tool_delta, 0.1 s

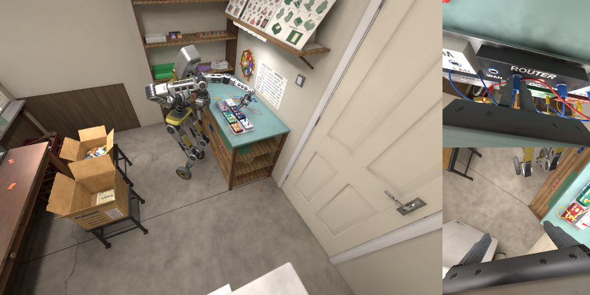R -101 689 952, 0 100 0, 39 0 92, 110. L 195 1012 1486, -61 76 -24, 37 0 -93, 14. Base. Camera 1882, 2 73 68, 100 -2 0

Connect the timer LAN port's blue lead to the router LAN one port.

R500500500 L507500508500500500486 B500500500
